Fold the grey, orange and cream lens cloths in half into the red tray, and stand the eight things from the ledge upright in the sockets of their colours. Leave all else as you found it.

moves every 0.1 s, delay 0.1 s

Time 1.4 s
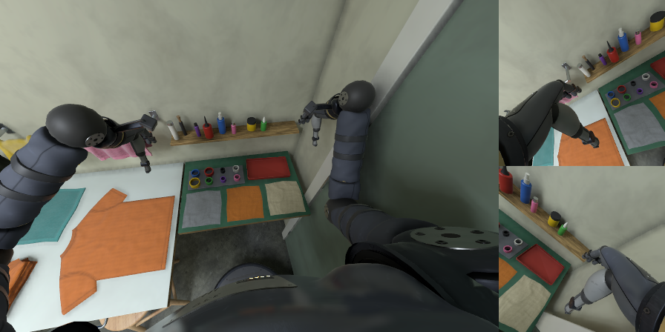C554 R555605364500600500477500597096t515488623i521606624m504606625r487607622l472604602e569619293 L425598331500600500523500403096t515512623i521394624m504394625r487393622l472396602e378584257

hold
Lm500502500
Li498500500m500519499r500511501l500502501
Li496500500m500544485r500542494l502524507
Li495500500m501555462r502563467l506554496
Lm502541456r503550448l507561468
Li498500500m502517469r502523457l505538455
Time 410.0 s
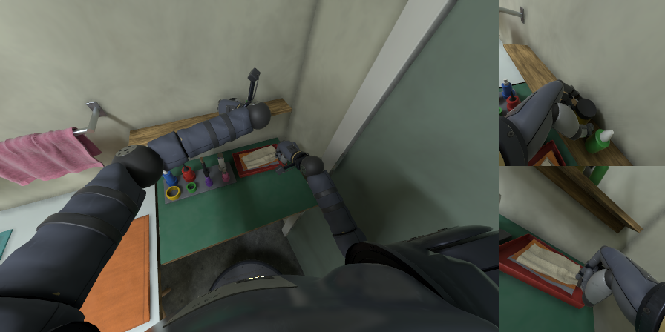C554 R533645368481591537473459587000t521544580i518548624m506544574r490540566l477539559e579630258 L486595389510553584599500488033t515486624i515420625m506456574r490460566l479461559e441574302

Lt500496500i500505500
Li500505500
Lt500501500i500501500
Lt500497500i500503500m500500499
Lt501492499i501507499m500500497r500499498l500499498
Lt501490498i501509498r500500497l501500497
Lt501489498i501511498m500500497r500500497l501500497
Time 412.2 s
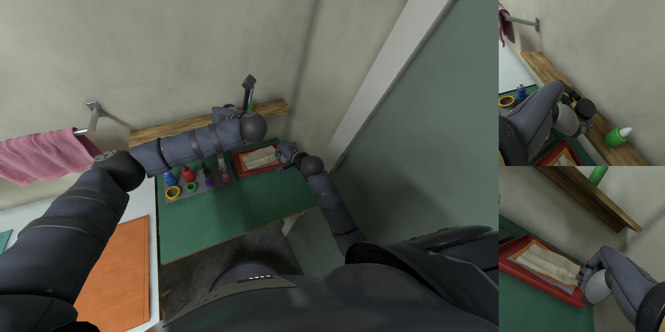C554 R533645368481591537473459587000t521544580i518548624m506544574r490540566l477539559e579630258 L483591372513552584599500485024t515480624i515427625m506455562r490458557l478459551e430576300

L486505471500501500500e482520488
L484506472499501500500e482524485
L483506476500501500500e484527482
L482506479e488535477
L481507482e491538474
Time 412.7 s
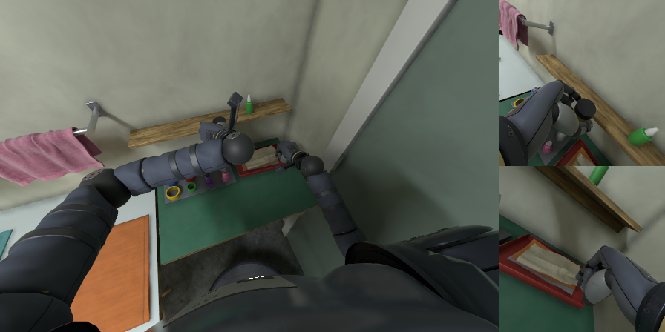C554 R533645368481591537473459587000t521544580i518548624m506544574r490540566l477539559e579630258 L476594358515553584599499483024t515480624i515427625m506455562r490458556l478459551e420587293

L479508483500499501500e490532475
L478509484e489526476
L478511485500498500500e490525474
L478512485e492526471
L478513484500498500500e493526468
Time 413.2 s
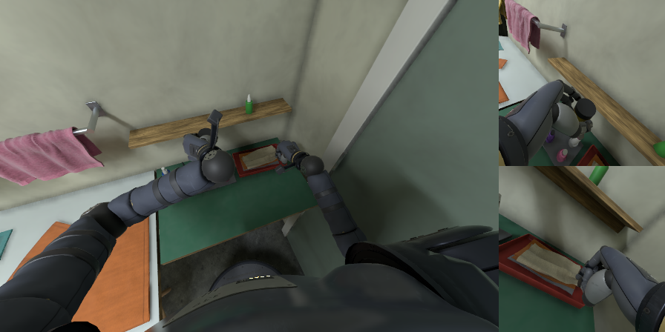C554 R533645368481591537473459587000t521544580i518548624m506544574r490540566l477539559e579630258 L464598349513553584599500484024t515480624i515427625m506455562r490458556l478459551e414603279

L477515484500497500500e494526466
L476516485e494524464
L477516486501498500500e495523462
L477516486501498500500e497521461
L477517486500498500500e495516463
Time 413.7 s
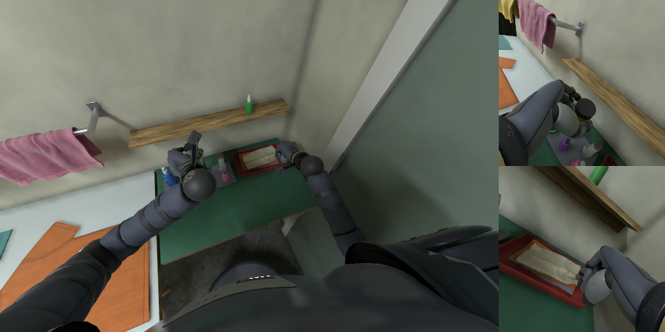C554 R533645368481591537473459587000t521544580i518548624m506544574r490540566l477539559e579630258 L452606341511553584599500488024t515480624i515427625m506455562r490458556l478459551e411616261

L477518487500498500500
L478518488500498500500
L479519489500497500500
L480519489
L480519490500498500500
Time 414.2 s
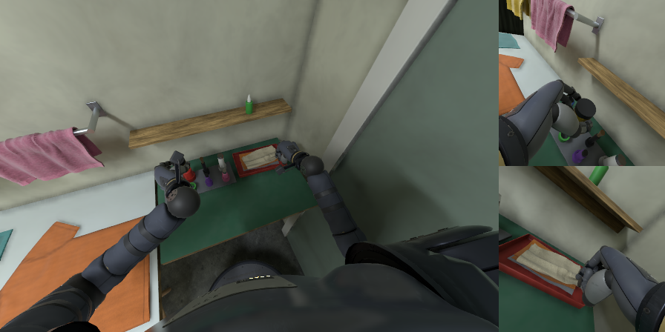C554 R533645368481591537473459587000t521544580i518548624m506544574r490540566l477539559e579630258 L440616334508553585600500491024t515480624i515427625m506455562r490458556l478459551e405620244

L480520491500497500500e484495480
L479521491500497500500
L480522492500497500500
L481524493500497500500
L483525495500497501500
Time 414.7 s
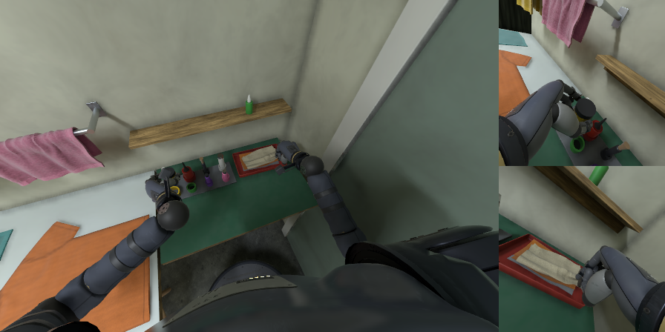C554 R533645368481591537473459587000t521544580i518548624m506544574r490540566l477539559e579630258 L429627330504553585600500496024t515480624i515427625m506455562r490458556l478459551e398618233

L486525496e494497489
L489526498500498500500e496499493
L492527500e500501495
L496525501e502502496
L499519501
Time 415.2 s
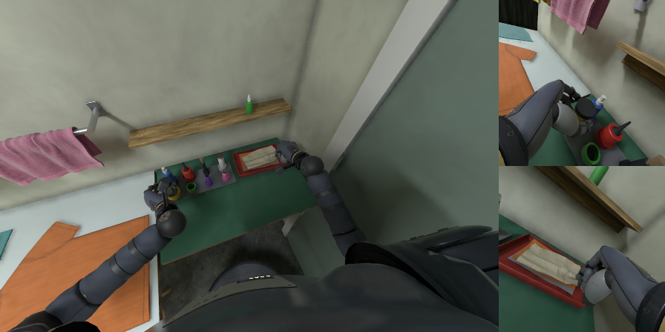C554 R533645368481591537473459587000t521544580i518548624m506544574r490540566l477539559e579630258 L422640328500552585600500500024t515480624i515427625m506455562r490458556l478459551e395618227

L500512500
hold
hold
hold
hold
hold
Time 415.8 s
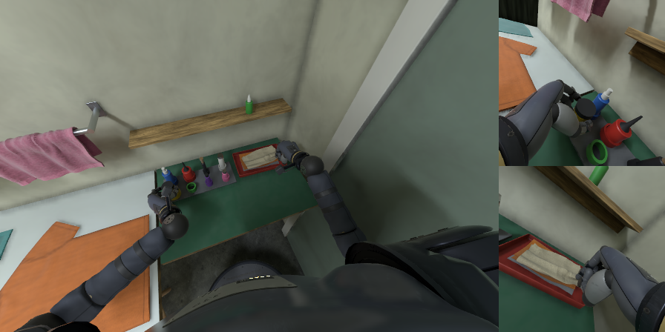C554 R533645368481591537473459587000t521544580i518548624m506544574r490540566l477539559e579630258 L422646328500553585600500500024t515480624i515427625m506455562r490458556l478459551e396618227

L500499501t500490498r500499500
hold
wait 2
L500500500
L500500501
L500501501
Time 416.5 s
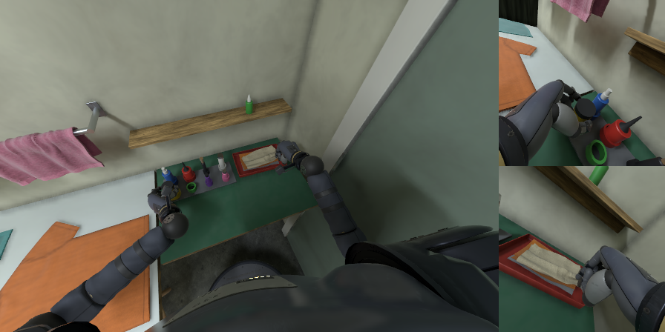C554 R533645368481591537473459587000t521544580i518548624m506544574r490540566l477539559e579630258 L421646329500553585600500500024t515480624i515427625m506455562r490457556l478459551e397618227

L500503501
L500504500
L500505500
L500505500e506504495
L500505500e508506493
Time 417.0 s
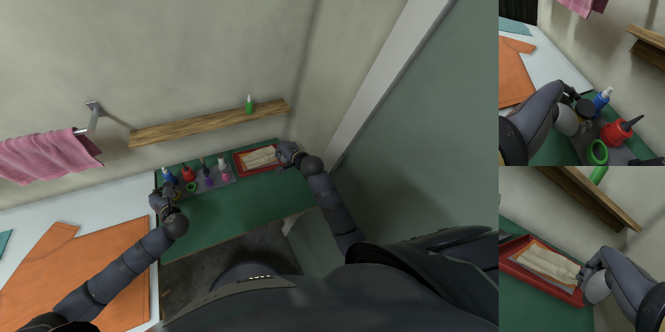C554 R533645368481591537473459587000t521544580i518548624m506544574r490540566l477539559e579630258 L421648329500552585600500500024t515480624i515427625m506455562r490457556l478459551e397619227

L500504499e506505494
L499504499e503502497
L500504500
L500505500
L501505500
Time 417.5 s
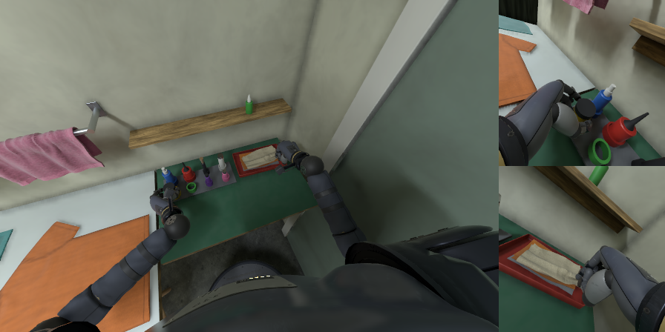C554 R533645368481591537473459587000t521544580i518548624m506544574r490540566l477539559e579630258 L421651329500552585600500500024t515480624i515427625m506455562r490457556l478459551e400621225

L501504499
L500504499
L500504500
L500504500
L500502500
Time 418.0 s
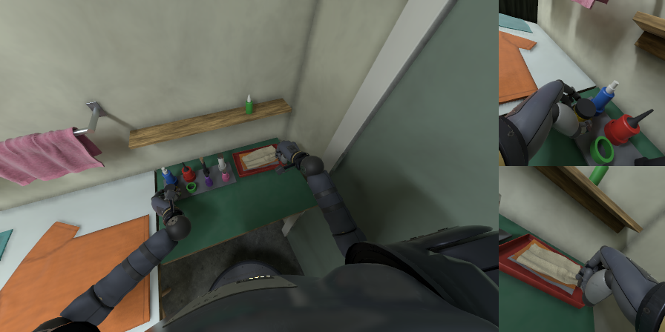C554 R533645368481591537473459587000t521544580i518548624m506544574r490540566l477539559e579630258 L421653329500552585600500500024t515480624i515427625m506455562r490457556l478459551e401621224

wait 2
Lt500495499i500506499
Lt500499500i500501500
Lt500501500i500499500
Lt500502500i500497500
Lt500504500i500496500
Lt500507500i500493500m500501502r500501502l500501501
Lt500508500i500492500m500501507l500501503
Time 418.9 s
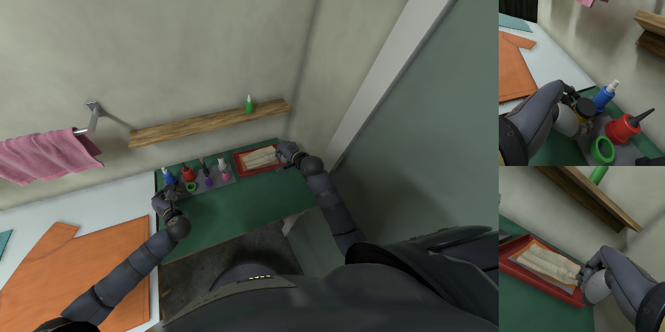C554 R533645368481591537473459587000t521544580i518548624m506544574r490540566l477539559e579630258 L421654329500553585600500500030t515484624i515423625m506455562r490457556l478459551e401621224

Lm500502507r500502506
Lm500501507r500501504l501501505
Lm500500505l501501504
Lm500499504r500500502l500500503
Lr500500502l500500502
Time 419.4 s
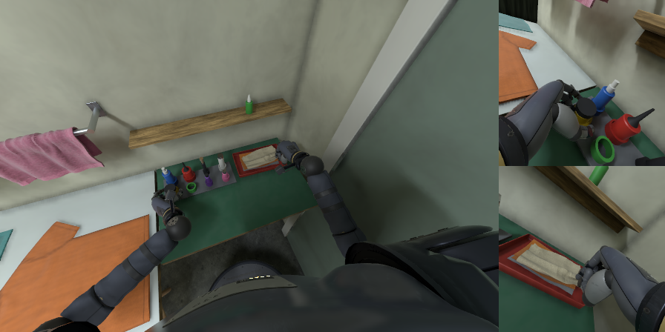C554 R533645368481591537473459587000t521544580i518548624m506544574r490540566l477539559e579630258 L421653329500553585600500500039t515491624i515416625m506457572r490459562l479461557e401621224

Lr500500502l500500502
Lm500500501r500500502
Lr500500502
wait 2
L500498492e502501490
L500495484e503502480
L500490473
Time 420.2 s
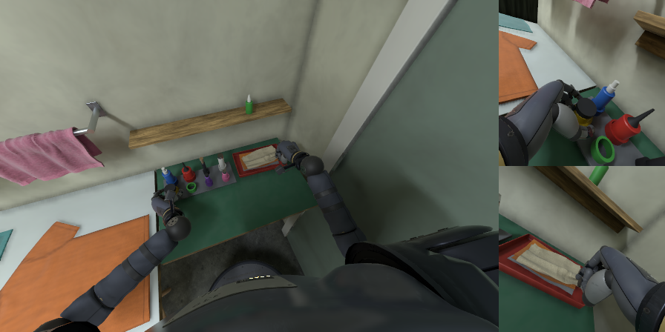C554 R533645368481591537473459587000t521544580i518548624m506544574r490540566l477539559e579630258 L421653328500553585600500500040t515491624i515416625m506456574r490459565l478461559e401622223

L501485469
L505480480500502500500
L511475496499505500500
L520472509498507500500e500501513
L528471516498507500500e506506522
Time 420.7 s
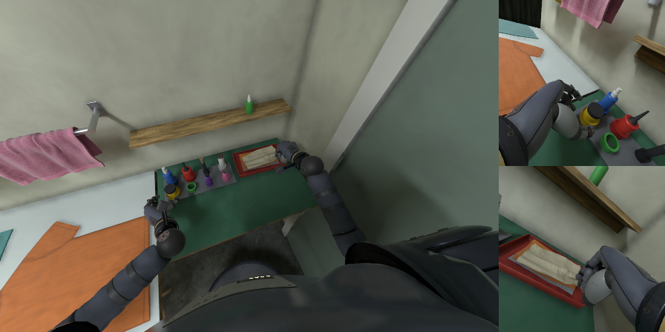C554 R533645368481591537473459587000t521544580i518548624m506544574r490540566l477539559e579630258 L424644318503553585600500496040t515491624i515416625m506456574r490459566l478461559e399620214

L530472518499507500500e511508525
L529473517500507500500e513508524
L528475516500506500500e514508525
L528476517500506500500e515507527
L529477518500506500500e516506529
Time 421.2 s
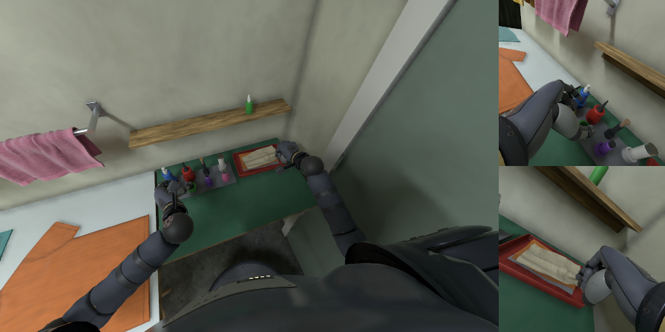C554 R533645368481591537473459587000t521544580i518548624m506544574r490540566l477539559e579630258 L439630326513555583599500484040t515491624i515416625m506456574r490459566l478461559e404623226

L529477519500506500500e517505530
L529478520500506500500e519503530
L529478520500506500500e519501530
L529479520501506500500e519500530
L528480521500506500500e519498530
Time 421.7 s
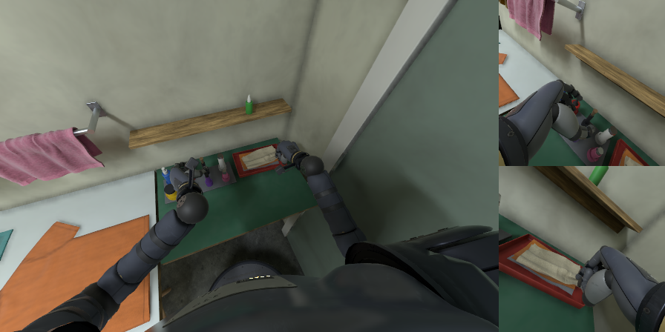C554 R533645368481591537473459587000t521544580i518548624m506544574r490540566l477539559e579630258 L455618336522555581596500473040t515491624i515416625m506456574r490459566l478461559e414625242

L527480522500506500500e519496530
L527480522500506500500e517493531
L527481523500506500500e514489533
L526480524500506500500e514487533
L525480526500505499500e517487530
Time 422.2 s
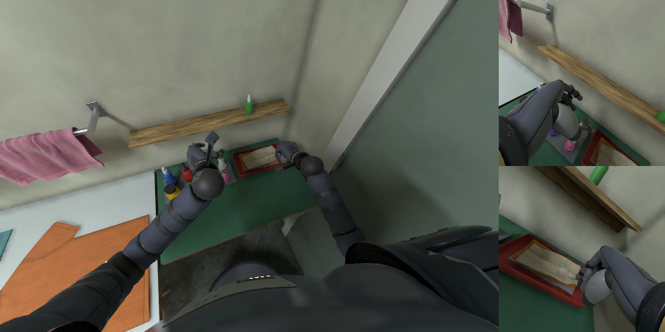C554 R533645368481591537473459587000t521544580i518548624m506544574r490540566l477539559e579630258 L470607348531555578593500463040t515491624i515416625m506456574r490459566l478461559e423622259

L524481528500505499500e518487528
L524482529500505500500e518485526
L523484530500505500500e517485525
L522486531500506500500
L522488532501505500500
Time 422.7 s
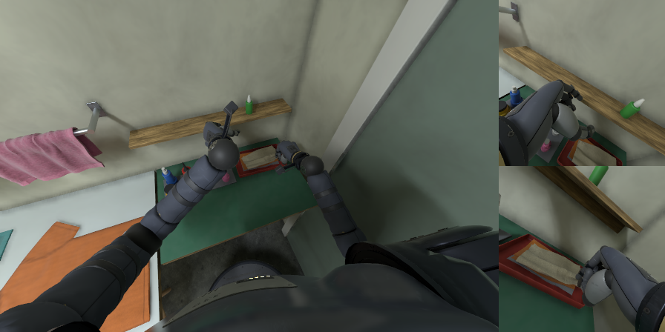C554 R533645368481591537473459587000t521544580i518548624m506544574r490540566l477539559e579630258 L483598363538555574589500455040t515491624i515416625m506456574r490459566l478461559e433615274

L521490531501504500500e509477524
L519494529e502471527
L514496525e499472524
L510498519e500478517
L504499510e499488509
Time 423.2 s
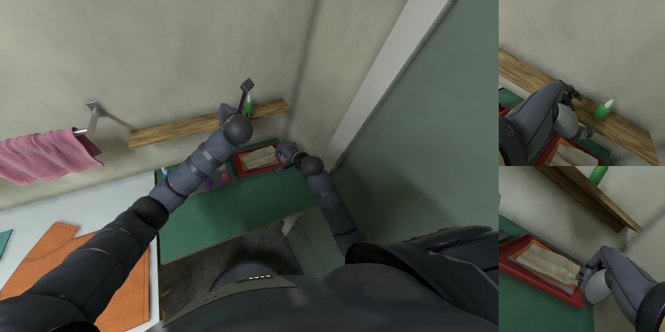C554 R533645368481591537473459587000t521544580i518548624m506544574r490540566l477539559e579630258 L494593378542555572586500450040t515491624i515416625m506456574r490459566l478461559e438602287

Le499496503
hold
hold
hold
hold
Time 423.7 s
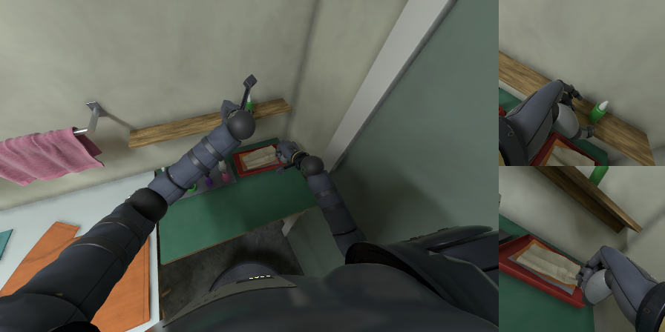C554 R533645368481591537473459587000t521544580i518548624m506544574r490540566l477539559e579630258 L495593381542554572586500450040t515491624i515416625m506456574r490459566l478461559e437599289

hold
L500501499
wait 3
L501500501t500495500i500505500
L502500503e500496503
L503499504t500495500i500505500e500493505
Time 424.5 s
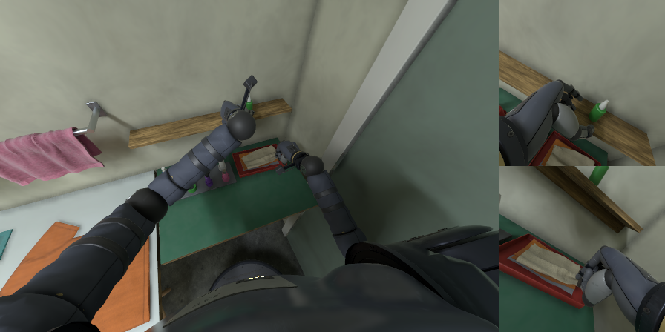C554 R533645368481591537473459587000t521544580i518548624m506544574r490540566l477539559e579630258 L495594381542554572586500450036t515489624i515418625m506456574r490459566l478461559e437599289

L502500505t500496500i500505500e500493505
L502500505e500493504
L503500505t500501500i500501500e501493504
L503499505t500496500i500504499m500500499e501493505
L503500505t500498500i500501500m500501500e501493505
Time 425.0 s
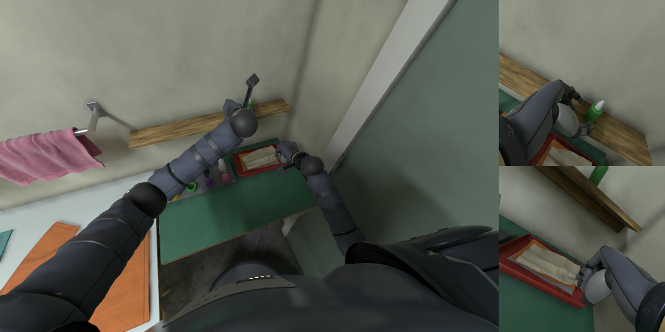C554 R533645368481591537473459587000t521544580i518548624m506544574r490540566l477539559e579630258 L497594384542554573586500450030t515485624i515424625m506456574r490459566l478461559e438596291

L503500505t500497500i500503500e501493504
L503500505t500494500i500507500m500500498r500500498l501500498e501493504
L503500504t499500500i500499500m500499500r500500501l501500500e501494504
L503500505e502494504
L503499505e502493504
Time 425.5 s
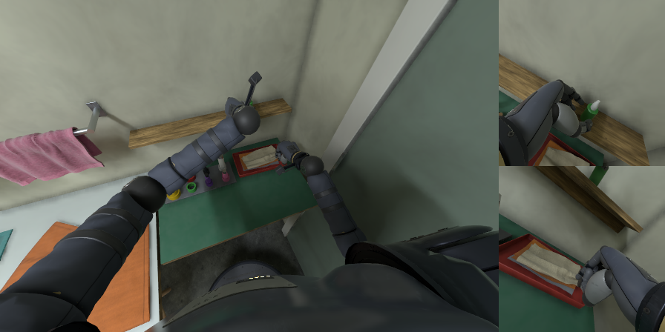C554 R533645368481591537473459587000t521544580i518548624m506544574r490540566l477539559e579630258 L498594386542555572586500450023t515480624i515427625m506456573r490459565l479461559e438592294

L503499505e502493504
L502500505e501493504
L502500505e502493504
L502500505e502493504
L503500504e502494503
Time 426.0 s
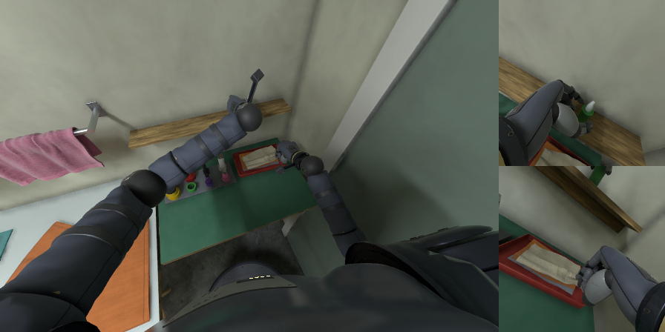C554 R533645368481591537473459587000t521544580i518548624m506544574r490540566l477539559e579630258 L500594389542554573586500450027t515482624i515424625m506456574r490459566l479461559e439589296

L502500503e502495503
L501499502
hold
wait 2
Lt500496500i499504500
hold
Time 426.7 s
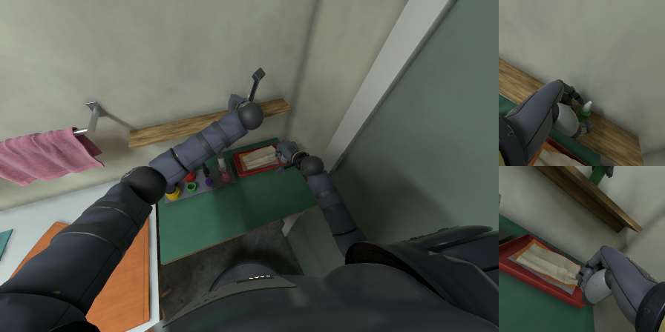C554 R533645368481591537473459587000t521544580i518548624m506544574r490540566l477539559e579630258 L501594390542554572586500450027t515482624i515425625m506456574r490459566l479461559e440587297

Lt500496500i500504500
Lt500496500i500505500
Li500505500
Lt500497500i500505500
Lt500497500i500505500
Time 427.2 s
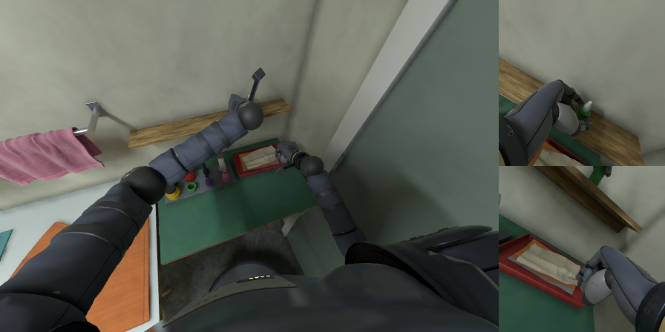C554 R533645368481591537473459587000t521544580i518548624m506544574r490540566l477539559e579630258 L501594390542554572586500450017t515476624i515432625m506456574r490459566l479461559e440587297

Lt500497500i500505500
Lt500497500i500505500
Lt500498500i500503499
Lt500494499i501507498m500500498r500500498l500500499
Lt501490498i502509497m500500497r500500497l500500497
Lm500500497
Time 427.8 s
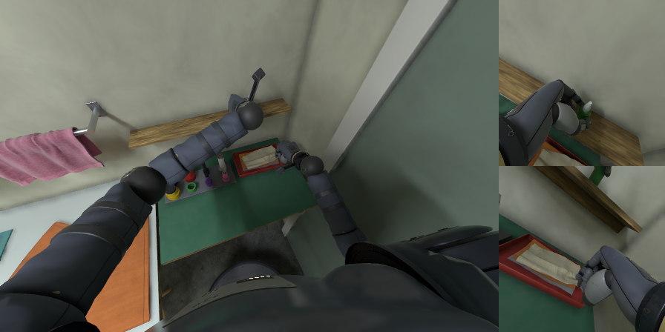C554 R533645368481591537473459587000t521544580i518548624m506544574r490540566l477539559e579630258 L501594390542554572586500450014t515475624i515436625m506456574r490459566l479461559e440587297

Lt501489498i501509498m500500497r500500497l501500497
Lm500500497r500500497
Lm500500497l501499498
Li502510497m500500497r500500497l500500498
hold
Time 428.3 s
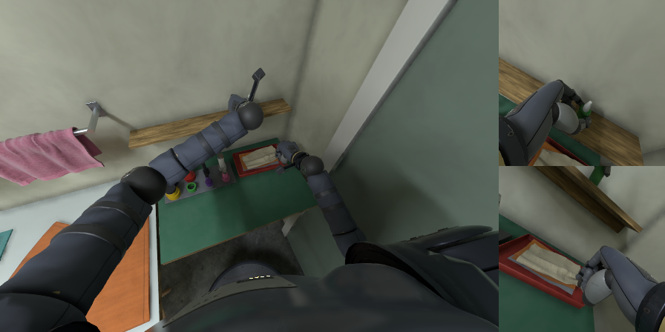C554 R533645368481591537473459587000t521544580i518548624m506544574r490540566l477539559e579630258 L501594390542554572586500450012t515473624i515436626m506456569r490460561l479460555e439587297

Lm500500497r500499497l500500498
L500498498
L499494497t501490497m500500497r500499498l500499498e496495502
L496492491500499499500e490491503
L492493484500498500500m500499498r499499498l500499499e485494501
